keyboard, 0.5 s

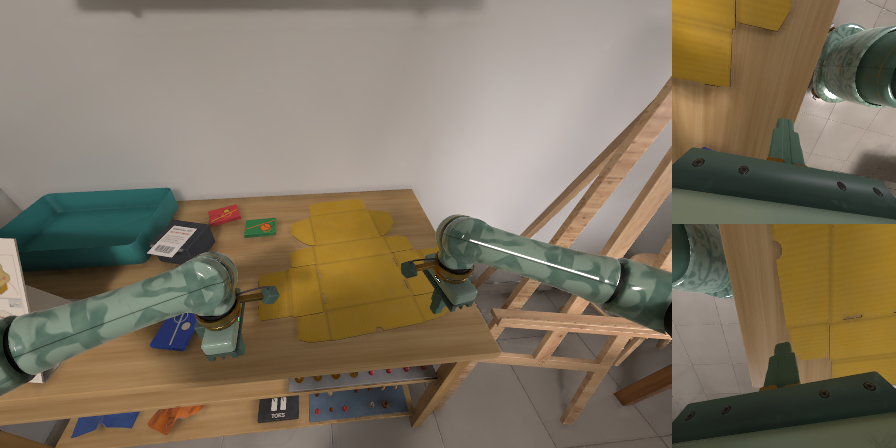R 224 532 333, 1 100 -2, -27 3 96, 0. L -193 534 242, 1 100 -3, 15 -3 -99, 0. Base. Head -15 41. Camera 603, 0 65 76, 100 0 0

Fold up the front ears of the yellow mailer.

B 47 -75 -0.4
